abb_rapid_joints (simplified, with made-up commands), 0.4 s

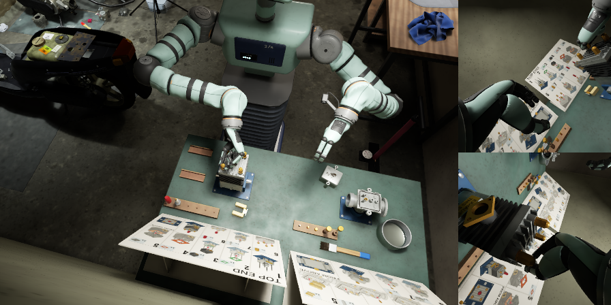R joints 101 43 -76 110 58 -91 46, 594 -16 200, 72 -42 -55, 50 86 0, 0, tips 12 31 104, 14 48 104, 6 38 53. L joints 39 64 6 132 84 -93 60, 508 260 242, 41 -13 -90, -86 26 -43, 37, tips 12 -14 105, 17 -64 105, 4 -64 106. Torso joints 186. Base. Camera 933 93 969, -45 -12 -89, -24 97 -1
T_ROB_R: MoveAbsJ [101.1,42.7,-76.2,109.7,57.8,-90.6,45.9], v10, fine, tool0;
T_ROB_R: g_MoveTo 0.0;
T_ROB_R: Set_thumb [11.8,30.6,104.0];
T_ROB_R: Set_index [13.7,48.1,104.4];
T_ROB_R: Set_middle [5.8,37.6,52.9];
T_ROB_L: MoveAbsJ [38.5,63.7,6.3,131.6,84.2,-92.7,60.0], v10, fine, tool0;
T_ROB_L: g_MoveTo 37.2;
T_ROB_L: Set_thumb [12.4,-14.3,104.8];
T_ROB_L: Set_index [17.2,-64.1,105.5];
T_ROB_L: Set_middle [3.6,-64.2,105.5];
Set_torso [185.6];
Set_base [0.0,0.0,0.0];

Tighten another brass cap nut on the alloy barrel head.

T_ROB_R: MoveAbsJ [104.0,33.5,-77.3,101.4,68.3,-112.4,63.5], v100, fine, tool0;
T_ROB_R: g_MoveTo 0.5;
T_ROB_R: Set_thumb [18.7,67.5,80.6];
T_ROB_R: Set_index [21.7,14.4,80.5];
T_ROB_R: Set_middle [5.8,37.8,52.5];
T_ROB_L: g_MoveTo 37.1;
T_ROB_L: Set_thumb [12.3,-14.3,104.8];
T_ROB_L: Set_index [17.2,-64.2,105.4];
T_ROB_L: Set_middle [3.6,-64.3,105.5];
